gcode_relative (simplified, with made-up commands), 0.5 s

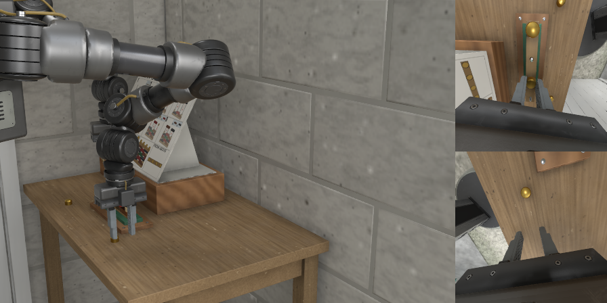R 326 -231 55, 0 0 -100, 91 -42 0, 34. L 501 -44 145, 0 0 -100, -80 60 0, 19. Camera -582 -1118 589, 81 53 -26, 54 -84 -1

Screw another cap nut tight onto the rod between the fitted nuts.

T2 G91 G1 X0.0 Y0.0 Z0.0 A0.0 B0.0 C-7.6 S9.0
